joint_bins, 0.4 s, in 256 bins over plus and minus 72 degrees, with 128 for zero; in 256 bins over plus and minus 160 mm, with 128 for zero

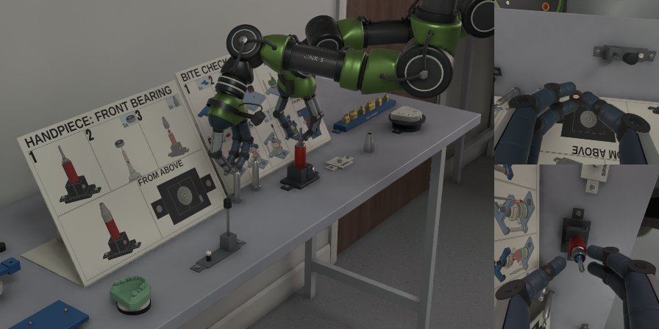R joints -48 16 73 -22 -59 -141, 458 147 125, -7 -2 -100, -97 -25 7, 25, tips 0 -21 145, 12 20 147, -12 20 147. L joints 24 -2 101 -33 -83 -114, 415 428 155, 0 -7 -100, -1 100 -7, 4, tips 0 13 145, 12 -9 146, -12 -5 146. Torso joints 826. Base. Camera -582 1528 817, 60 -69 -41, -76 -65 -1

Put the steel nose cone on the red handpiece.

135 115 152 127 116 129 82 128 122 128 128 134 128 128 135 128 128 128 128 128 128 128 0 128 128 128 128 127 128 128 128 128 128 128 128 128
